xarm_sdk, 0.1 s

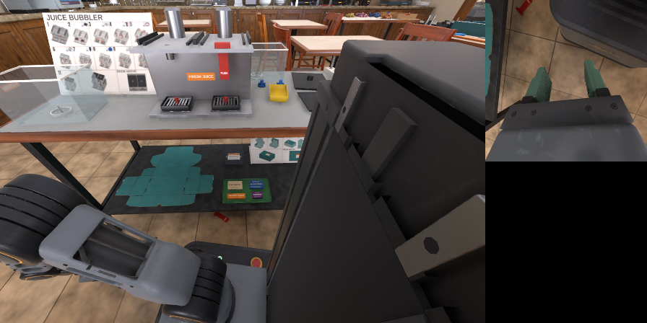R 371 -74 407, -51 -33 -79, -53 85 -1, 56. Base. Head -83 43. Camera -50 84 1051, 9 -73 -68, -99 -12 0
arm.set_servo_cartesian([371.1, -74.1, 406.8, -179.0, -37.5, -148.3])
arm.set_gripper_position(509)
base.move(0.0, 0.0, 0.0)
head.move(-83.1, 43.0)

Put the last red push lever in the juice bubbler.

arm.set_servo_cartesian([362.8, -71.3, 403.0, -179.3, -35.2, -157.6])
